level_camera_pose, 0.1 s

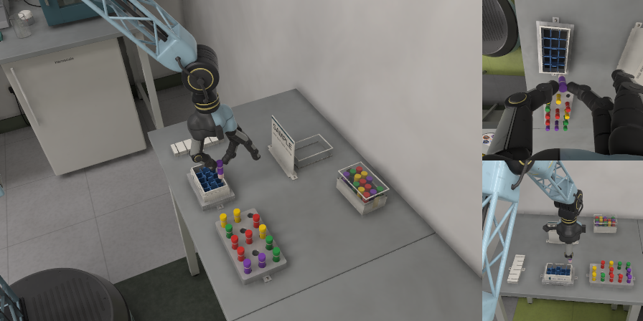R -99 760 817, 5 100 1, 91 -6 42, 13, tips 0 -19 176, 30 98 176, 0 18 178, -30 94 176. Base. Camera 910, -4 68 73, 100 5 0
R475690454505600501591494542013t500500500i500500500m500500500r500500500 B500500500

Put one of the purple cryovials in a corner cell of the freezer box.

R475691455505600502592495540000t500507497m500490496
